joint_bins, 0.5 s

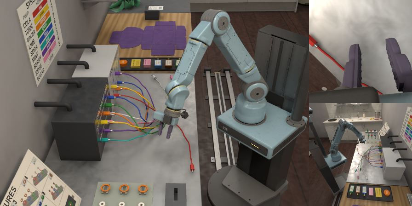R joints 37 27 31 118 -15 18 -23, 558 -71 119, 41 11 -90, 27 -96 1, 30. Torso joints 516. Base. Camera 1356 788 1128, -53 -62 -58, -74 67 -3

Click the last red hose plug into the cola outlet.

138 137 164 155 119 114 93 108 128 128 128 128
